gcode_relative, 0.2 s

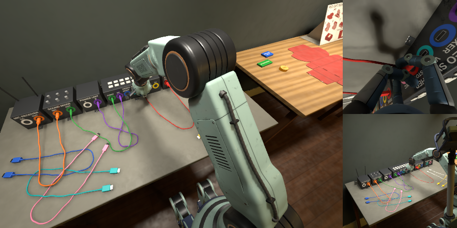R 626 94 40, 38 -6 -92, 92 -4 38, 15, tips 0 29 102, 7 -5 127, -8 -4 127. Base. Camera 47 180 589, 56 -25 -79, -41 -91 0

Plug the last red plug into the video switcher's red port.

G91 G1 X7.7 Y0.0 Z-0.4 A0.0 B-0.5 C0.0 S14.1
